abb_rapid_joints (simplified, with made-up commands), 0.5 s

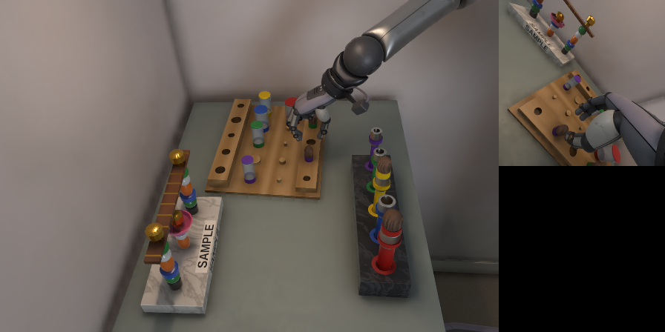R joints 120 61 48 107 -112 -46 55, 542 -223 99, -1 0 -100, 100 3 -1, 30, tips 13 18 104, 20 61 105, 5 61 105, -8 34 56. Torso joints 732. Base. Camera 475 486 687, 21 -70 -68, -98 -19 -10
MoveAbsJ [119.9,60.9,47.9,107.5,-112.0,-45.6,55.2], v10, fine, tool0;
g_MoveTo 29.9;
Set_thumb [12.7,18.3,104.1];
Set_index [19.8,60.9,105.3];
Set_middle [5.4,60.7,105.1];
Set_ring [-8.2,34.0,55.6];
Set_torso [732.1];
Set_base [0.0,0.0,0.0];

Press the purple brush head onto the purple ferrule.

MoveAbsJ [118.0,60.5,46.9,106.3,-114.5,-43.4,56.9], v40, fine, tool0;
g_MoveTo 30.2;
Set_thumb [12.9,18.0,104.1];
Set_index [19.8,61.1,105.4];
Set_middle [5.4,60.9,105.2];
Set_ring [-8.2,34.0,55.7];
Set_base [0.3,0.0,0.0];
